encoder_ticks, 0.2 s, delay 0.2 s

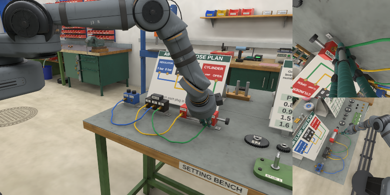R joints 71 -23 78 75 -75 -36 141, 594 -457 908, 67 2 -74, -74 -3 -67, 10. Torso joints 914. Camera -158 -671 1283, 77 54 -34, 57 -82 0
2855,1786,2933,2904,1189,1641,3658,10,914

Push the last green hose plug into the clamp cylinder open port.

2787,1840,2965,2815,1099,1652,3768,0,914
